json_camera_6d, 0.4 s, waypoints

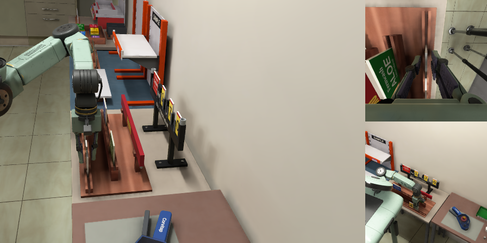R -298 103 1171, -9 89 45, -96 4 -28, 24. Base. Camera 1530, 9 -89 -45
{"arm": {"position": [-0.298, 0.103, 1.171], "rotation": [0.265, 0.459, -0.848, -0.960, 0.040, -0.279], "gripper": 0.024}, "base": [0.000, 0.000, 0.000]}

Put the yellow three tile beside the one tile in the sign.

{"arm": {"position": [-0.299, 0.107, 1.173], "rotation": [0.266, 0.456, -0.849, -0.960, 0.043, -0.278], "gripper": 0.000}, "base": [0.000, 0.000, 0.000]}
